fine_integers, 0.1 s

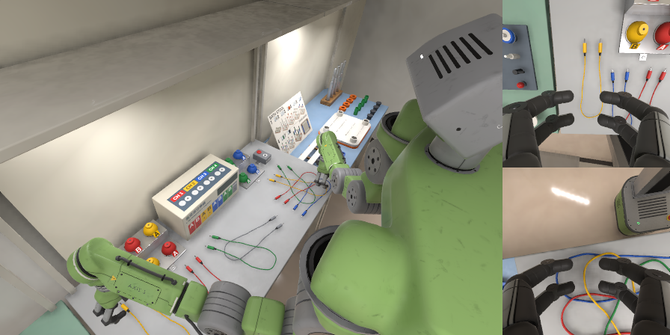R 296 -584 32, -24 4 -97, 14 99 0, 33, tips 18 -25 131, 18 25 131, -18 25 131, -18 -25 131. L 535 361 188, 0 0 -100, 0 -100 0, 33, tips 18 25 131, 18 -24 130, -18 -24 130, -18 24 130. Base. Camera 112 393 977, 41 -61 -68, -82 -58 3
29565,-58441,3219,-2001,-28863,-280,3325,1842,-2465,13076,1842,2460,13053,-1842,2460,13053,-1842,-2461,13054,53457,36091,18768,-31401,1,29,3315,1842,2475,13081,1842,-2440,13040,-1842,-2440,13040,-1842,2440,13040,0,0,0

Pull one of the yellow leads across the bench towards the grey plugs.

29572,-58503,2944,-1993,-28865,-278,3300,1842,-2269,13076,1842,2315,13049,-1842,2316,13049,-1842,-2316,13049,53474,36083,18775,-31404,1,14,3304,1842,2470,13082,1842,-2507,13085,-1842,-2507,13084,-1842,2506,13085,5,7,1
